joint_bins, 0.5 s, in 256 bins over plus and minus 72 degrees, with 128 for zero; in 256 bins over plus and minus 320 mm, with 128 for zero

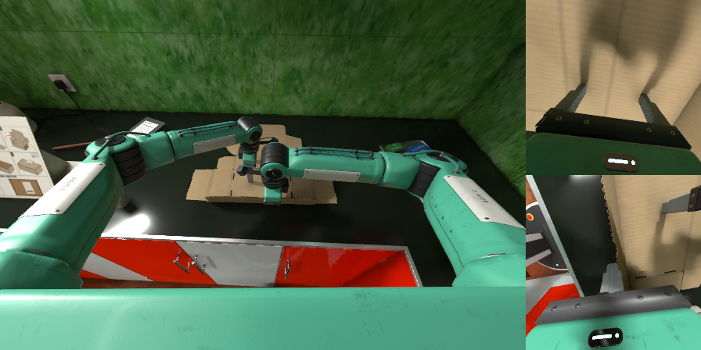R joints 67 25 -87 111 65 -91 -2, 473 -31 76, 5 0 -100, 100 -4 5, 0. L joints 72 15 -92 70 75 -78 -36, 657 44 15, 0 0 -100, -100 5 0, 100. Torso joints 709. Base. Head 0 52. Camera 129 -1 653, 62 0 -79, -1 -100 0

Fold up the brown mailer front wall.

129 128 118 132 91 132 137 1 128 128 128 128 128 128 128 234 128 128 128 128 128 128
